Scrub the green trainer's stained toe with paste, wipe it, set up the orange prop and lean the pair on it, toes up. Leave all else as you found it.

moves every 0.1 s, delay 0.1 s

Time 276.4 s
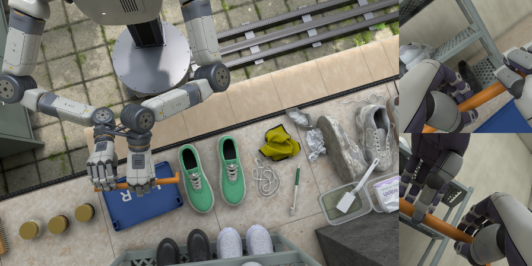C583 R431711239520523405502403477013t515532624i521560625m504560625r488561622l472557609e342724319 L450710240492589456492544590014t515470624i521441626m504440625r487441622l472443609e507723327

Lt501486496i499509498m500504499r501502499l501502500
hold
Rt503519494m500495498r500496498 Li499509497m500503499
hold
hold
Rt501510498i500495499m500498499r500498499
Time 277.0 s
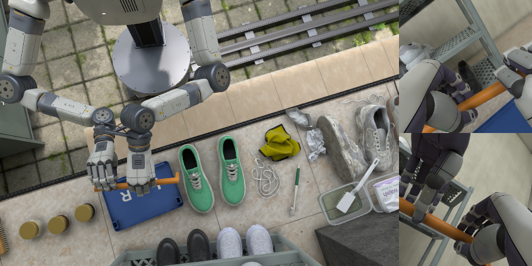C583 R431711239520523405502403477013t515532624i521560625m504560625r488560621l472557609e342724319 L450710240492589456493544590013t515469624i521441626m504441625r488441622l473445609e507723327

Rt500500499i500500501m501500500r500500501
R500499500t500498500i500502500m500502500r500502500l500502500
Rt500496500i500504500m500504500r500504500l500505500
Rt500493500i500509499m500509500r500509500l500510500
Rm500508500r500508500
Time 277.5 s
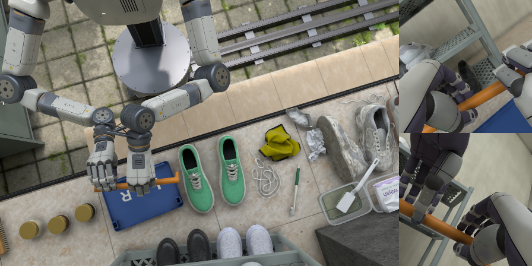C583 R431711239520523405502403477018t515529624i521562625m505562625r487562622l473559609e342724319 L450710240492589456492544590013t515469624i521441626m504441625r488441621l473445609e507723327

Rl500509500 Lr500501500
Rt500499500l500506500
hold
Rl500502500
hold
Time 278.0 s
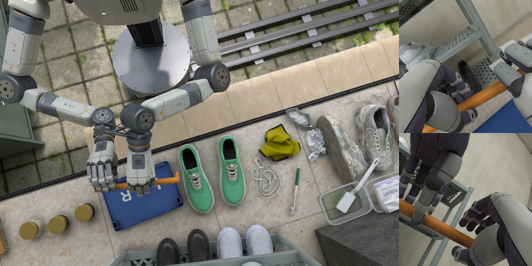C583 R431711239520523405502403477031t514523624i521569625m505570625r487570622l473572609e342724319 L450710240492589456492544590013t515469624i521441626m504441625r488441622l473445609e507723327

hold
R496496517
R489493533501501498500
R473493532504504493500e477502513
R460497519507507488500e476501515 L500500497499499500500
R450501507510510484500e476502516 L499503477494493499500
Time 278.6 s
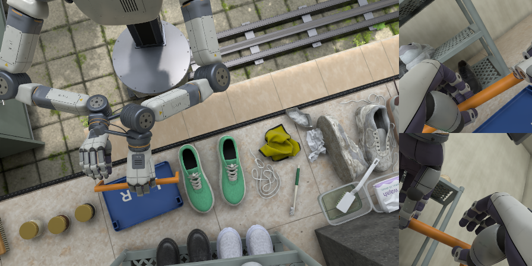C583 R424708250518525405495404474031t514523624i521569625m505570625r487570622l473572609e337725322 L450710240492589455492544589013t515469624i521441626m504441625r488441622l473445609e507723327

R447504501511511482500e478503517 L497508457490487497500
R446504498511511481500e479501516 L495515449488484496500
R446503498511512481500e479499516 L496523452487484496500
R447503498511512481500e480497515 L497536464490488497500
R446503498511512481500e479495516 L498546476493493498500
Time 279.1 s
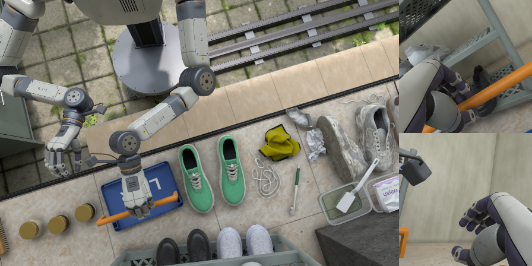C583 R396711250510539409459418460031t514523624i521569625m505570625r487570622l473572609e324726331 L449718218509580441476559577013t515469624i521441626m504441625r488441622l473445609e495721324

R446503498511511481500e478493517 L499549486496496499500
R446503498511511482500e479491517 L499541493497498500500
R446503498512512482500e479490517 L499524498
R449503499511511483500e482489516
R468501499507507489500
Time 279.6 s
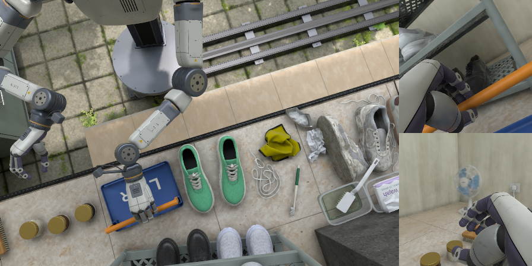C583 R368713249508554416427446458031t514523624i521569625m505570625r487570622l473572609e313722340 L449736213512577437473564572013t515469624i521441626m504441625r488441622l473445609e488727326

hold
hold
R501500500
L500500500
L501502500500500499500t501484495i500509497m500504499r500502499
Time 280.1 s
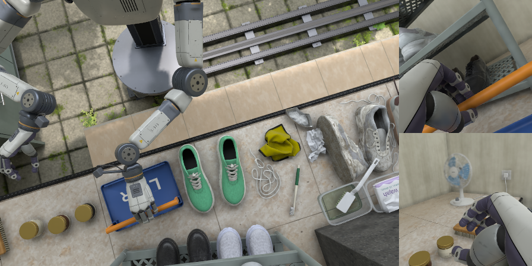C583 R362714249509557418422453459031t514523624i521569625m505570625r487570622l473572609e310720342 L449736213513577437473564572013t515469624i521441626m504441625r488441622l473445609e488727326

L502508500499501498500t501483495
L502512500498502498500
L501512501i499510497
L500507501
hold
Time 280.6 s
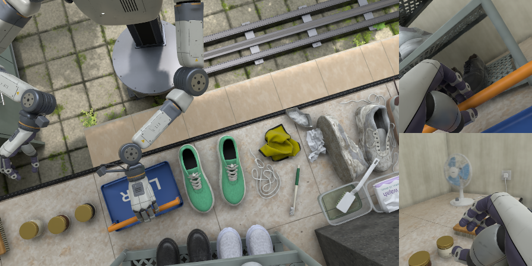C583 R362714249508557418422453459031t514523624i521569625m505570625r487570622l473572609e310720342 L449740213513575435475566571013t515468624i521441626m504441625r488441621l473445609e489729327

L500502500
hold
hold
L500499500
L500497500
L501497500500501500500
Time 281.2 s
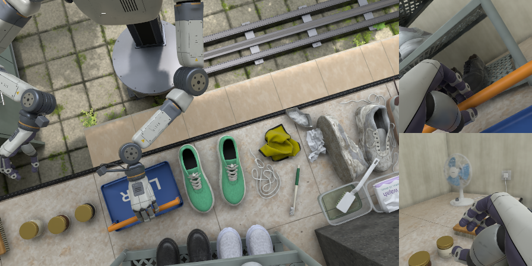C583 R362713249509557418422453459031t514523624i521569625m505570625r487570622l473572609e310720342 L449740213513575435475566571013t515468624i521440626m504440625r488441622l473445609e489729327

L500497500499502501500
L500500500
L500502500
L500504500
L500504500m501505497r500501500
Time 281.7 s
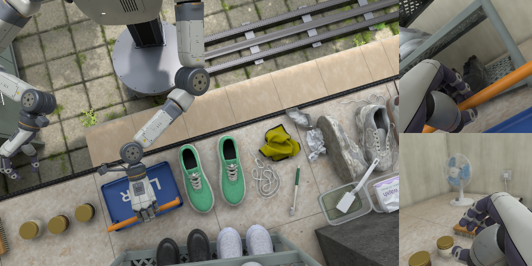C583 R362713249509557418422453459031t514523624i521569625m505570625r487570622l473572609e310720342 L449740213511575435476566571013t515468624i521440626m504441625r488441621l473445609e490730327

L500503501
L501503502
L500504501
L498504500
L499504498
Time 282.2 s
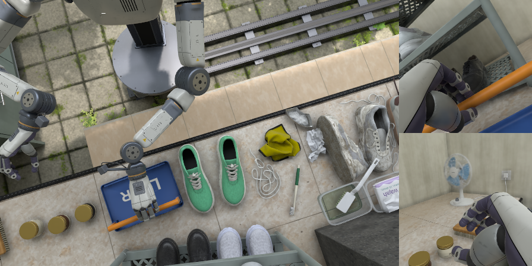C583 R362713249509557418422453459031t514523624i521569625m505570625r487570622l473572609e310720342 L449741213511574434476566571013t515468624i521440626m505440625r487440622l473445609e490730328

L501503496
L503502497
L503502500
L502502502
L501503502
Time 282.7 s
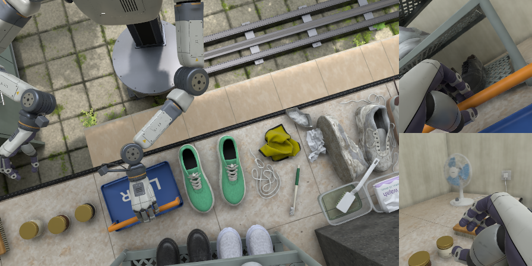C583 R362713249509557418422453459031t514523624i521569625m505570625r487570622l473572609e310720342 L449741212511575435477566571013t515468624i521440626m505440625r487440622l473444609e490730327

L501504501
L501505500
Lt500485495m500505498r500503499l499501500
hold
hold
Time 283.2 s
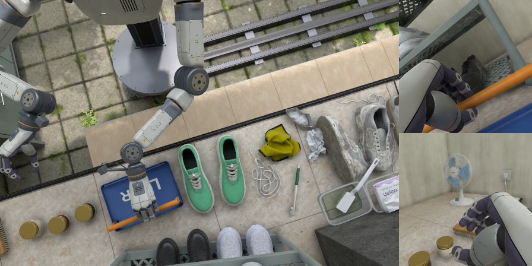C583 R362713249509557418422453459031t514523624i521569625m505570625r487570622l473572609e310720342 L449741213511574434477566571013t515468624i521440626m505440625r487440622l473444609e490731328

L503504500500500501500
L504503500499500502500
L504502500499500503500
L504502500499500503500
L504503500499500502500
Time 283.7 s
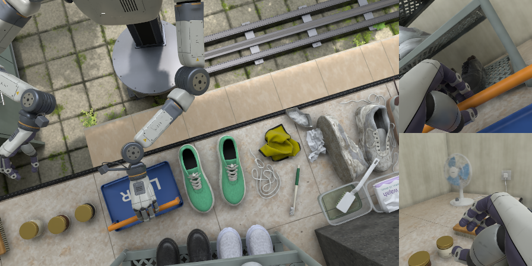C583 R362714249509557418422453459031t514523624i521569625m505570625r487570622l473572609e310720342 L449741213510574433476567570013t515468624i521440626m505440625r487440622l473444609e490731328

L504504500
L504504501
L504504502
L503505501e504500500
L502505499
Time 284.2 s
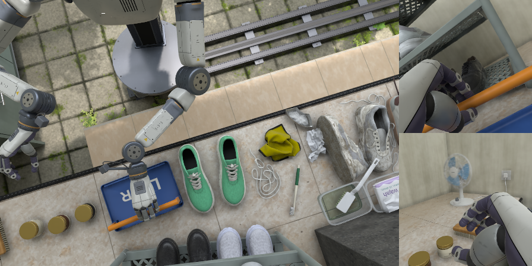C583 R362713249509557418422453459031t514523624i521569625m505570625r487570622l473572609e310720342 L449741213509573432476567570013t515468624i521440626m505440625r487440622l474444609e491732328

L503505497
L504505496
L505506498
L506506500
L505506501
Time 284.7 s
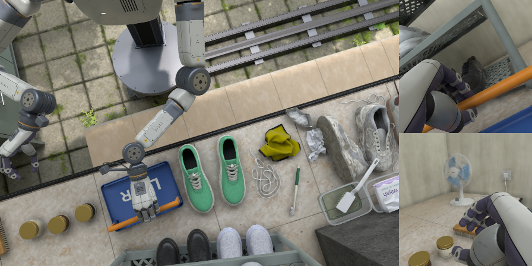C583 R362713249509557418422453459031t514523624i521569625m505570625r487570622l473572609e310720342 L449741212509573432476567570013t515468624i521440626m505440625r487440622l473443610e491731328

L503507502
L502508501l497502499
L503509500
hold
hold
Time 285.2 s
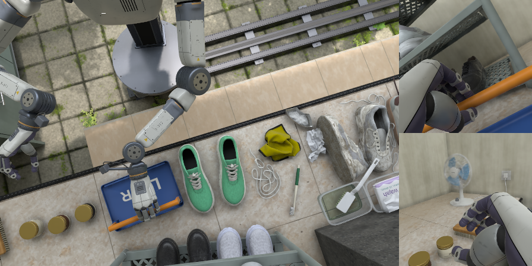C583 R362713249509557418422453459031t514523624i521569625m505570625r487570622l473572609e310720342 L449742213509573432476568570013t515468624i521440626m505440625r487440622l473443609e491731328

L505507499500500503500
L506505499499501504500
L505506499499501504500
L505507500
L505507501
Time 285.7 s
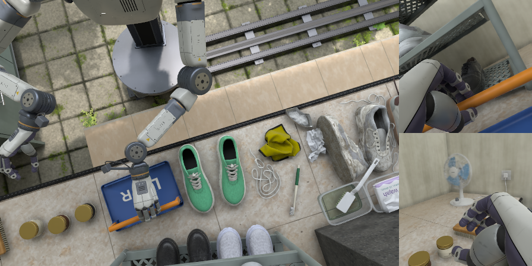C583 R362713249509557418422453459031t514523624i521569625m505570625r487570622l473572609e310720342 L450741213506572431475568569013t515468624i521440626m505440625r487440622l473443609e493732328

L505508502
L503508501
L502508500
L503509497
L504509496
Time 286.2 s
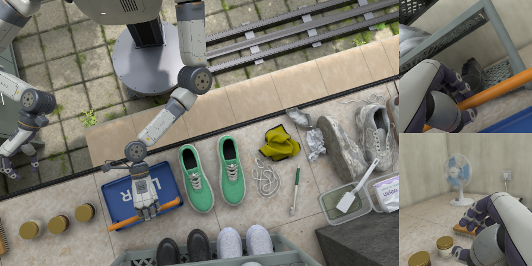C583 R362713249509557418422453459031t514523624i521569625m505570625r487570622l473572609e310720342 L449741213506572431475568569013t515468624i521440626m505440625r487440622l474443609e493732329

L506509497
L506509500
L505509501
L504510502
L504511501
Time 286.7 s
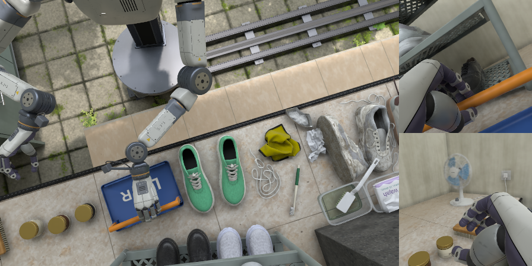C583 R362713249509557418422453459031t514523624i521569625m505570625r487570622l473572609e310720342 L450742213506572431476568569013t515468624i521440626m505440625r487440622l474443609e493732329

L504512500t499487496i500512496r501504498l496502500
hold
hold
L505511500499500502500
L505510500498500503500
L505509500497500503500r500503499
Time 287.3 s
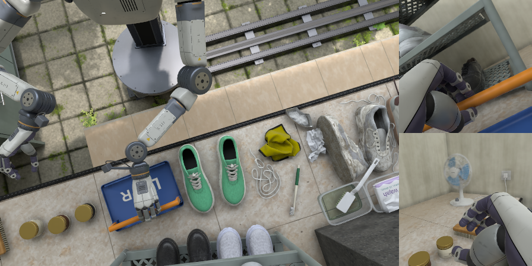C583 R362713249509557418422453459031t514523624i521569625m505570625r487570622l473572609e310720342 L450742213505571430476569568013t515468624i522440626m505440625r488440622l474442609e493733329

L506508500498500503500
L506509500
L506510500
L506510501500499502500
L506510502
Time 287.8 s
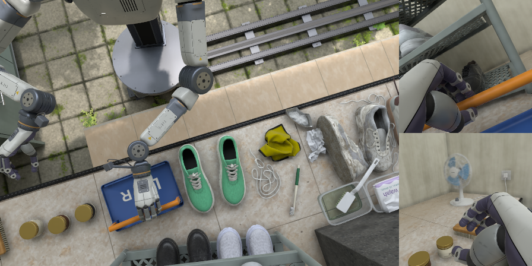C583 R362713249509557418422453459031t514523624i521569625m505570625r487570622l473572609e310720342 L450742213504569427476571566013t516468624i522440626m505440625r487440622l473441609e494734330

L505511501
L503511499
L504511497
L505511496
L507511497
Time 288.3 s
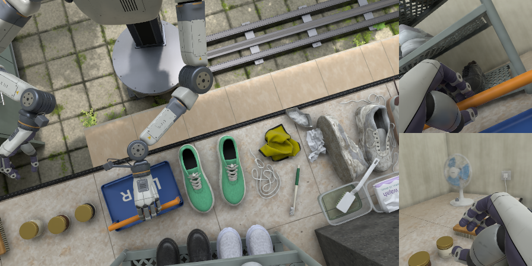C583 R362713249509557418422453459031t514523624i521569625m505570625r487570622l473572609e310720342 L449742213504568427475572565013t516468624i522440626m505440625r487440622l473441609e493734330

L508511499
L507512501
L505512501
L505513500t501485495m500505498r500502499l499504499
L505514499
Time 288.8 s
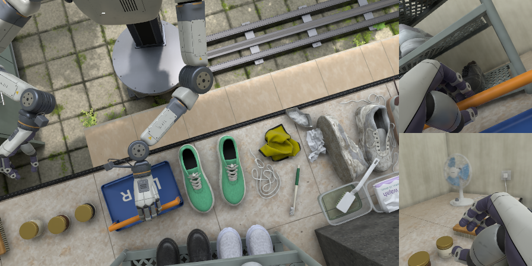C583 R362713249509557418422453459031t514523624i521569625m505570625r487570622l473572609e310720342 L450742213503568427476572565013t516468624i522440626m505440625r487440622l473441610e494734330

hold
Ll498503500
hold
hold
hold
L506511500500500502500
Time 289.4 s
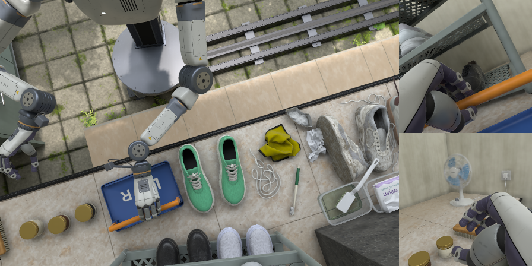C583 R362713249509557418422453459031t514523624i521569625m505570625r487570622l473572609e310720342 L450742213503568427475572565012t516466623i523439627m505439625r487439622l474438610e493734330

L506510500498500503500
L506509500498500503500
L506508500498500503500
hold
L506509500
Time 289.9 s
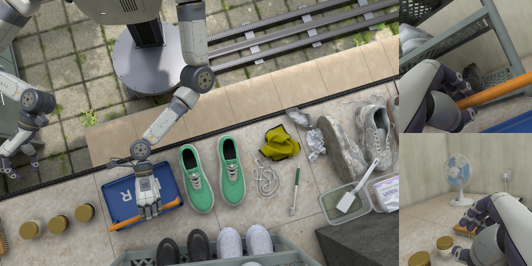C583 R362713249509557418422453459031t514523624i521569625m505570625r487570622l473572609e310720342 L450742213500565424475574563012t517466623i523439627m505439625r487439622l474438610e495736331

L506510501t500487496i498513495r501502499l499506499
L507510502
L505510501
L504510499
L505510497
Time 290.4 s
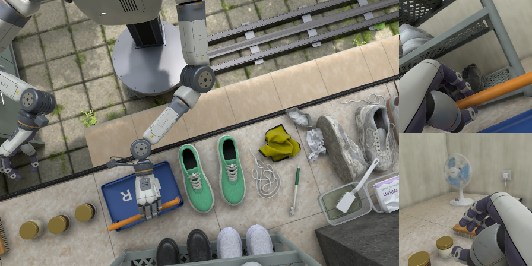C583 R362713249509557418422453459031t514523624i521569625m505570625r487570622l473572609e310720342 L450743214500565424475574562012t517466623i522439626m505439625r488439621l475438610e495736331

L506511495e500498499
L507511497
L508511499
L506511501t499487496r500501500l499506498
L505511502
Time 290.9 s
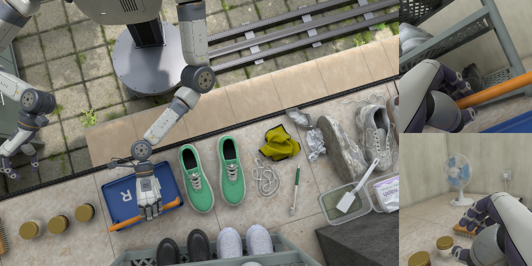C583 R362713249509557418422453459031t514523624i521569625m505570625r487570622l473572609e310720342 L450743213500564424475574562012t517466623i522439626m505439625r488439621l475438610e495735331

L505512501
L505513500l499505499
hold
Lt500495498i499506498m500502500r500501500l498501500
Lt501497499i499506498
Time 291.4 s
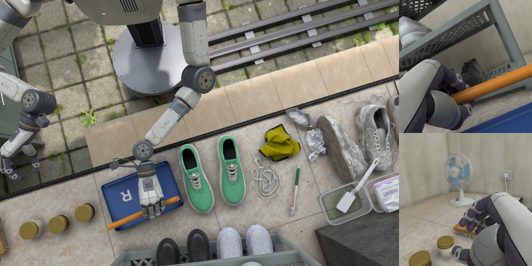C583 R362714249509557419422453459031t514523624i521569625m505570625r487570622l473572609e310720342 L452746213500565424473573563000t516456621i521446624m505444623r488440621l474442609e495736332

Lt501496499r500501500
Lt501495499i500508498m500502500r500501500
L500499500500501501500
L501498498501502503500t501494498i499509497r500501500
L501497497501502504500t501495499i499508498m500501500
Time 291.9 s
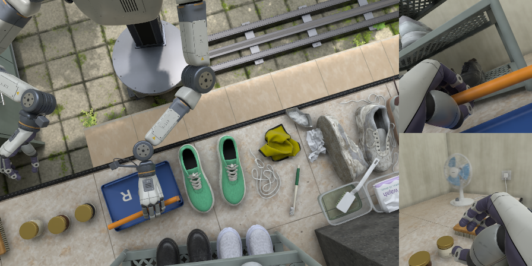C583 R362713249509557418422453459031t514523624i521569625m505570625r487570622l473572609e310720342 L452746213499566424473573563000t516456621i521446625m505446624r488441621l473442609e495736332

L502496496501502504500t500499500i499506498
L502497497501502503500t500504502i500503500m499499501
L502499498501501502500t501504501i500502500
L501501501t501501501
L501501502t501499500
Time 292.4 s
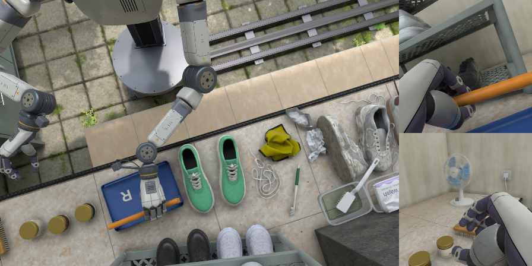C583 R362713249509557418422453459031t514523624i521569625m505570625r487570622l473572609e310720342 L452745211493567426471570566000t515462623i521448625m504446625r488442621l473442609e497735331

L500501502t500499500
L498501500
L497501499t500501500r500499500
L499501497
L501501497
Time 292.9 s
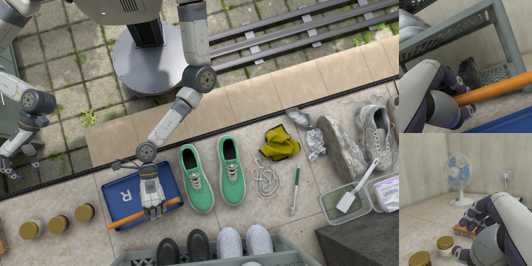C583 R362713249508557418422453459031t514523624i521569625m505570625r487570622l473572609e310720342 L452746212493567426471570566001t515462624i521448626m504446625r488441621l473442609e496736331

L503501499
L503501501t500501500
L501501503l500499500
L498501502
L498502501
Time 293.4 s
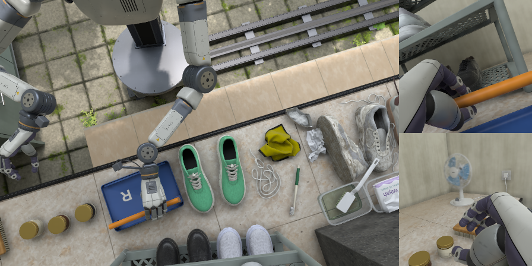C583 R362713249509557418422453459031t514523624i521569625m505570625r487570622l473572609e310720342 L453746212493567426471570566002t515464624i521448625m504446625r488441621l473441609e497736332

L499502500
Ll500499500
L499501500t500499501i500495500m500497501r500502500l499500500
Li500494500
Li500494500
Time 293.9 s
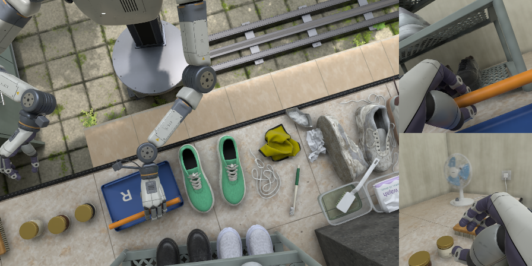C583 R362713249508557418422453459031t514523624i521569625m505570625r487570622l473572609e310720342 L452747212493567426471570566004t515464624i521446625m504444625r488442621l472440609e496736332

Li500498500
Lt500499499
Li500501500
L501502499501500501500
L501505498503500502500t500498499
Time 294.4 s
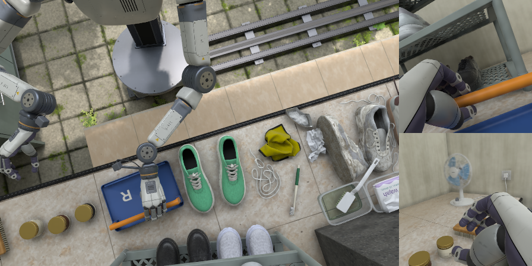C583 R362714249509557418422453459031t514523624i521569625m505570625r487570622l473572609e310720342 L452747211493567426471569566006t515464624i521443625m504443626r488443621l472441609e496736332

L501506498504500503500
L501507498503500503500
L501505499502500503500t500499500
hold
Lt500501501
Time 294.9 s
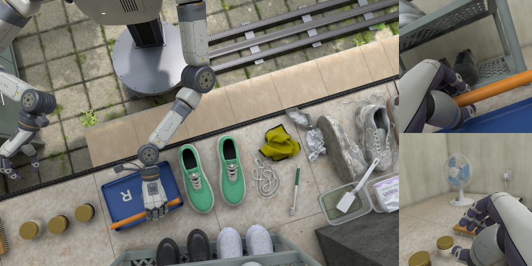C583 R362714249508557418422453459031t514523624i521569625m505570625r487570622l473572609e310720342 L452750211490570429467565569004t515462624i521443625m504443626r488443621l472441609e495736331

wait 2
Lt500509500i500492500m500492500r500492500l500492500
Lt500517500i500485500m501489499r500485500l500485501
Lt500515500i500485500m500488500
Lm500490500r500491500l501491500
hold
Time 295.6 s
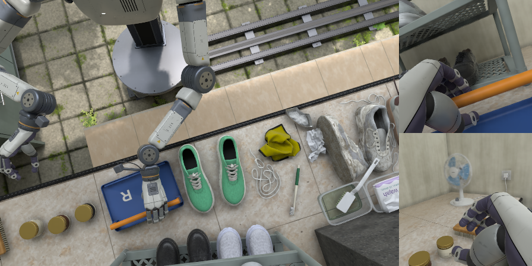C583 R362713249509557418422453459031t514523624i521569625m505570625r487570622l473572609e310720342 L452750211490570429467565569030t515477625i521430625m504433625r488430621l472428610e495736331

hold
hold
hold
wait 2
L502488510
L503475520e521501504
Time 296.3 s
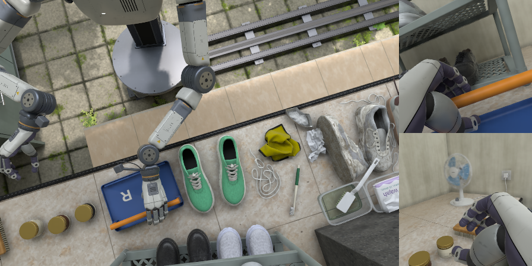C583 R362714249509557418422453459031t514523624i521569625m505570625r487570622l473572609e310720342 L452750211490570429467565569038t515480625i521427625m504426625r488426621l473424609e495736331

L504463522e523497502
L504459518e518493499
L511458518500498501500e519494500
L520462521499495503500e521497504
L532473525498493505500e525504511
